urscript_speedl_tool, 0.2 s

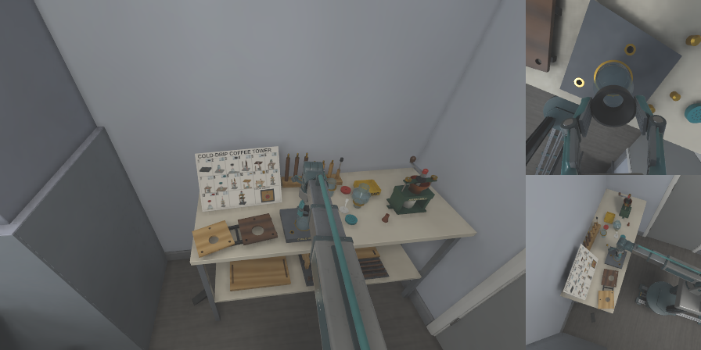R 192 790 706, 0 100 0, 80 0 60, 55. Camera 921, 0 64 77, 100 0 0

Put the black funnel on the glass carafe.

speedl(in_tool([0.000, 0.000, 0.002, 0.00, 0.00, 0.00]), a=5)
rq_move(64)
